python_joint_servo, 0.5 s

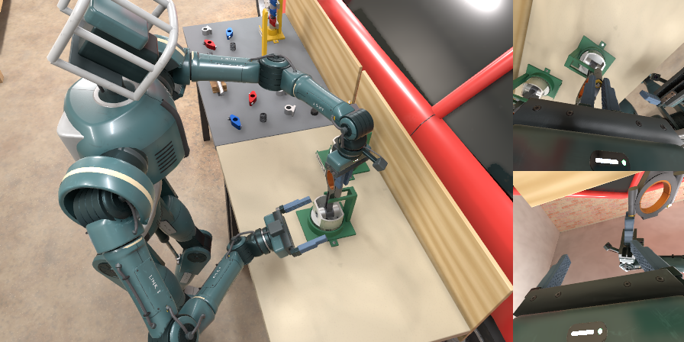R joints 33 37 -82 104 -85 -62 122, 487 -70 236, 88 30 37, -33 94 2, 110. L joints 84 10 -79 62 -99 96 1, 559 44 256, -1 -1 -100, -76 -65 2, 13. Torso joints 467. Base. Camera 392 -715 1170, -5 65 -76, 100 9 0
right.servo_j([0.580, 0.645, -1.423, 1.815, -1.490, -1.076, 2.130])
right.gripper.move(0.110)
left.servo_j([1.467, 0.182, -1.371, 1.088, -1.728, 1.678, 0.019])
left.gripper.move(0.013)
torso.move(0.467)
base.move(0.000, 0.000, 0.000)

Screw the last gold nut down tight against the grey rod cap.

left.servo_j([1.487, 0.190, -1.411, 1.106, -1.692, 1.660, -0.923])
left.gripper.move(0.008)
